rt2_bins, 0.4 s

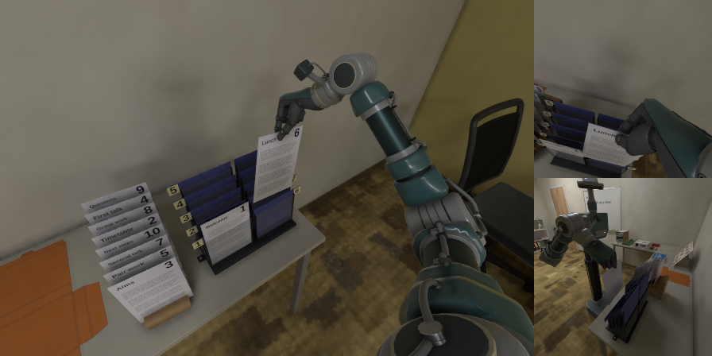R 565 -350 419, 5 41 -91, 100 -7 2, 0, tips 15 41 124, 17 52 126, 6 44 63, -10 42 56, -22 41 51. Base. Camera 124 -49 770, 62 -37 -69, -52 -86 0

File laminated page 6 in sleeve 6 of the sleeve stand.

0 126 127 112 123 128 124 255 128 128 128 128 128 128 128 128 128 128 128 128 128 128 128 128 128 128
